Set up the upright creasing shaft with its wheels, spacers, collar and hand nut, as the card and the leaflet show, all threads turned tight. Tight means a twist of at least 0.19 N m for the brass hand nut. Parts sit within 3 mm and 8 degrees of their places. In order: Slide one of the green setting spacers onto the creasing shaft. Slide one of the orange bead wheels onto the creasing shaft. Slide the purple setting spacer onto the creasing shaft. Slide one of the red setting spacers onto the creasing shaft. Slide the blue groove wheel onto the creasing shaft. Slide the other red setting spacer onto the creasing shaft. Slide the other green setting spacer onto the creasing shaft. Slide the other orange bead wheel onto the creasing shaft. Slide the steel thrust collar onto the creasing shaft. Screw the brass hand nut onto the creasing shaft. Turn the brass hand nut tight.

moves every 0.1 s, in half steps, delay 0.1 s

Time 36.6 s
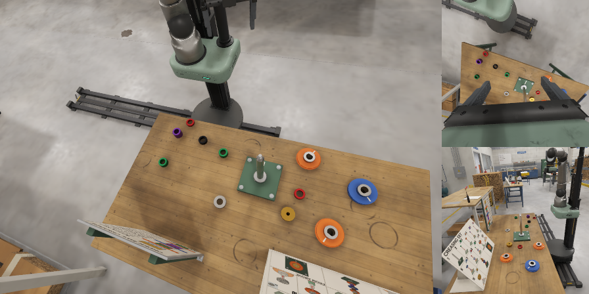C563 R490598392496600494599504509110e436547466

hold
B500503500
B500512500
B500525500
B500537500
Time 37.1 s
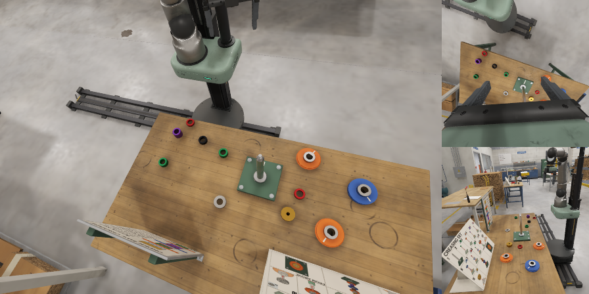C563 R495598390496600493599504509110e441547464

B499546501
B499554501
B500559500
B500562500
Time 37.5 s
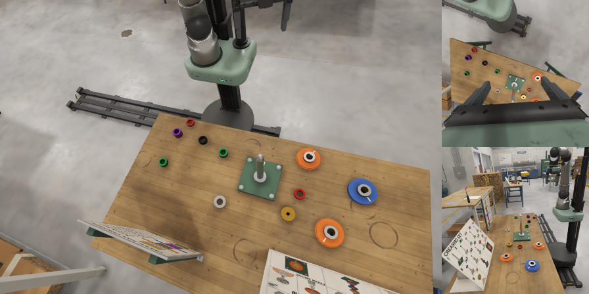C563 R517598383496600494599504510110e463547457

B500562501
B500560501
B500556500
B499549500
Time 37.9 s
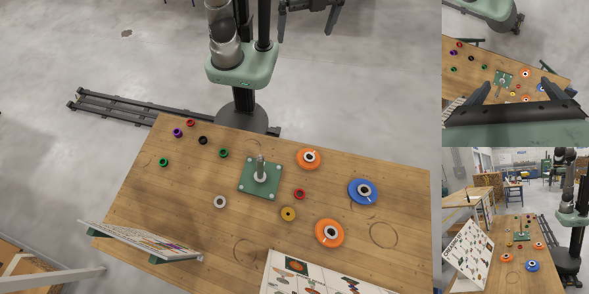C563 R543598374496600494599504510110e489547448

B499540500
B501530500
B501519500
hold
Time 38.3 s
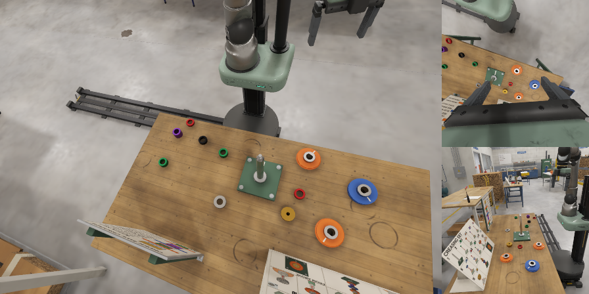C563 R557598369496600494599505510110e503547443

hold
hold
hold
hold
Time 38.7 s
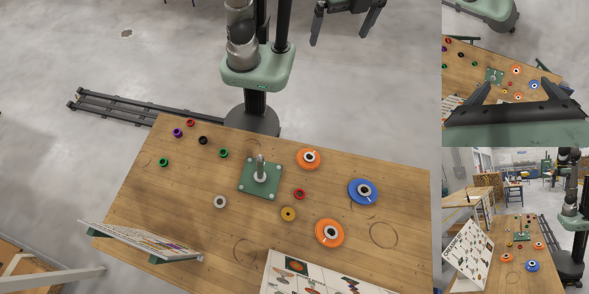C563 R556598369496600494599504510110e502547444

hold
R480512498502510500460
R460524497506522500460
R444532494508528499460
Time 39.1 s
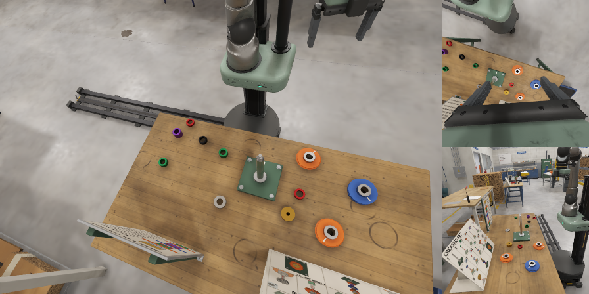C563 R552601369496600496600504502077e502547445

R438538493510532499487
R434540495510536499500
R434540493510536499500
R432540493510536497500
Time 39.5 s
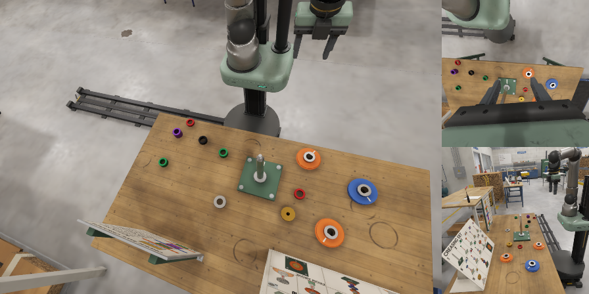C563 R536611367498600506596504472064e500547446

R434540493510536497500
R434540493508536497500
R436540493508534495500
R436540493508534495500
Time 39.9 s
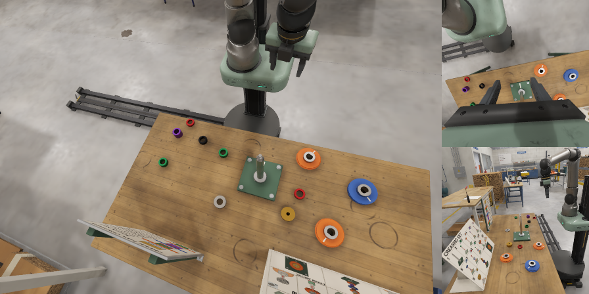C563 R523619366503599512587503450064e498547445

R436540491508536495500
R436540493508536495500
R436540491507534492500
R436540491507534492500
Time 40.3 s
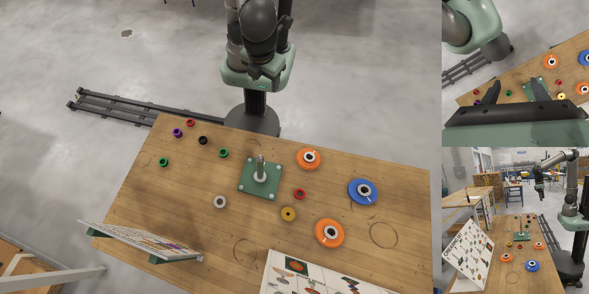C563 R509628364512598516570503429064e497547442

R436540491507536492500
R436540491505536492500
R437540489505534492500
R437540489505536492500
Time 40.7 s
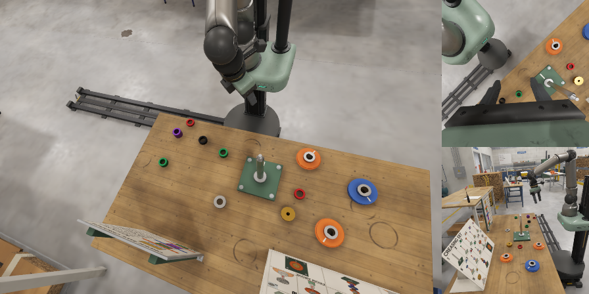C563 R495637362523596516548503412064e494548436

R437540489503536490500
R437538489501534490500
R437538487503536490500
R437540489503536490500
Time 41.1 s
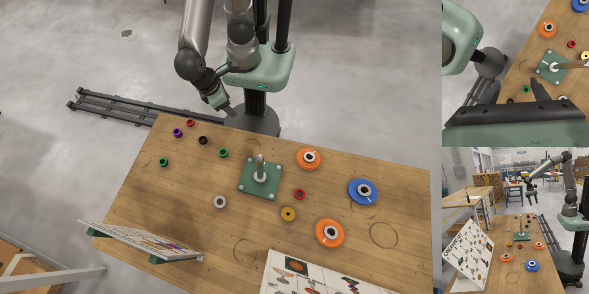C563 R479647359536593509518503402064e489550429

R437540487501534492500
R437538487499534492500
R435540487499536490500
R435540487499536490500
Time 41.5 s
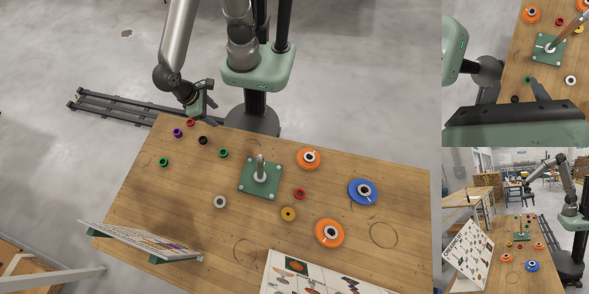C563 R466655357543590499495502400064e482553421

R435540485497536492500
R437538485497536492500
R435538487497536490500
R433540485497536492500
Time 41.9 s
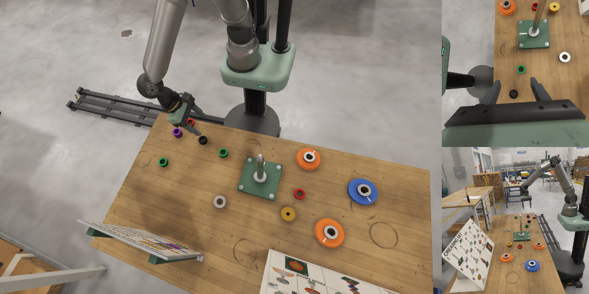C563 R451663353547587485467502406064e473558414

R433540485495536492500e462526471
R435540485495536492500
R433538485495536492500
R431538487492536493500
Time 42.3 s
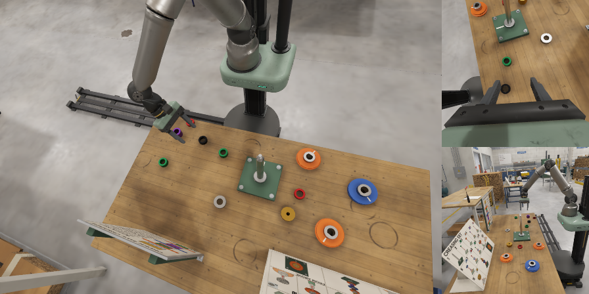C563 R436672350547583469442502418064e464564408

R431540487492534493500
R431540485492536493500
R431538485490536495500
R431538485490536495500
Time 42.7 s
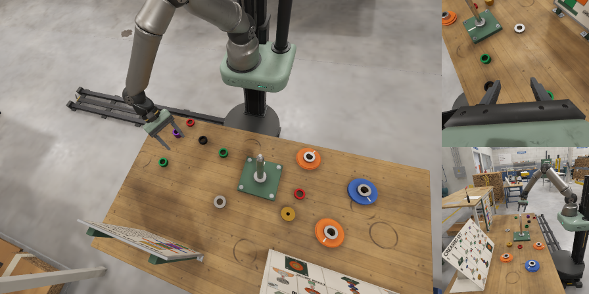C563 R421681347540578452422501437064e453571405

R431538485490536495500
R429538487490536495500
R431536489490536497500e462534493
R441532487492530497500
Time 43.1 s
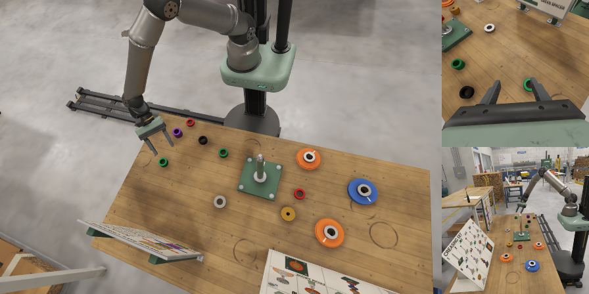C563 R405690344527573437408500461064e443579404

R459524491494522500500
R476512496496512500500
R494502498
hold
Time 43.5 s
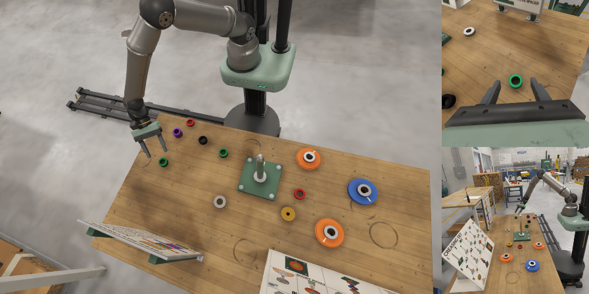C563 R399693342521571432405500470064e440582404

hold
R505520488
R510542479
R508548477
R507542481
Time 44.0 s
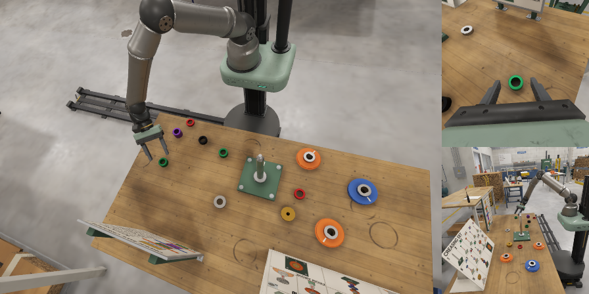C563 R400700339521571432405500470064e438587401

R505534486
R503524492500502502460
R502512496500502500460
R502504496500500500460
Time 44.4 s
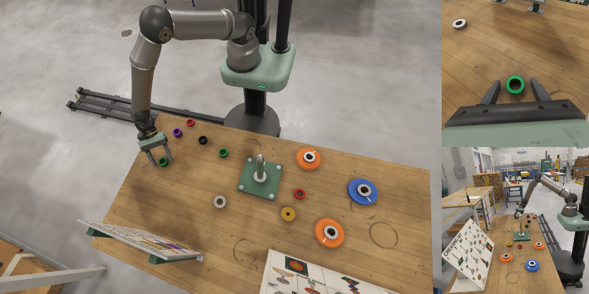C563 R401706337521571432404500471047e436591399

R500500496500500500462
hold
hold
hold
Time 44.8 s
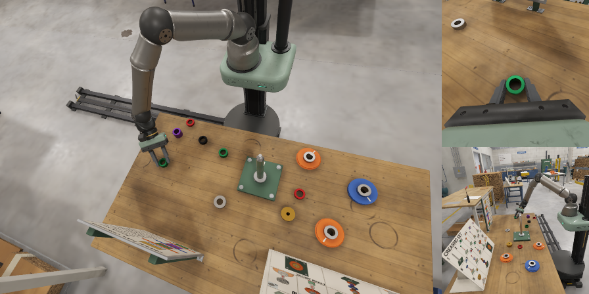C563 R401706336521571432404500471038e436591399

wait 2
R504470498
R512442497
R537430493500504500500
R559434486500508500500
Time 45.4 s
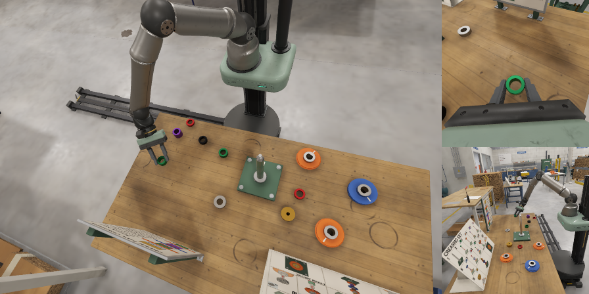C563 R405696335520571432404500472038e442583401

R577438484500510500500e571434513
R584444482502510500500
R588446481502510500500
R588448481500510500500
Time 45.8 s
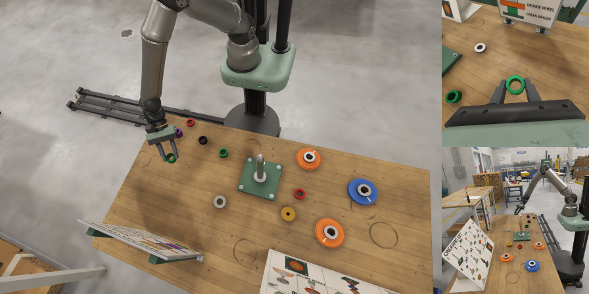C563 R423682331514571431402500480038e458568405

R588448481500510500500
R588448481500510500500
R588448481500510500500
R588448481500510498500
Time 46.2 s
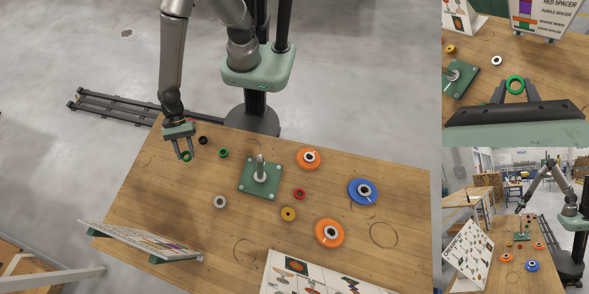C563 R443671327508571430401500489038e473558413

R588446481500510500500
R588446481500510500500
R590448481500510500500
R588448481500510500500
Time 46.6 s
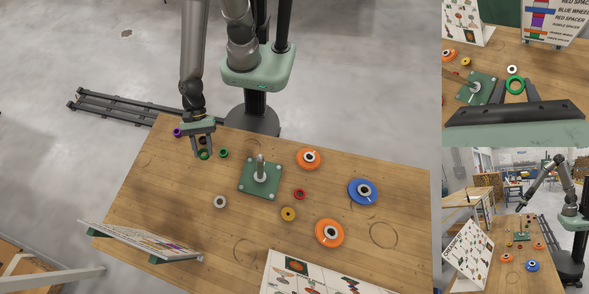C563 R465657322501571430400500498038e485552422

R588448481500510500500
R584452482500510500500
R563466487500508500500e508494523
R541478489498504500500e487498511
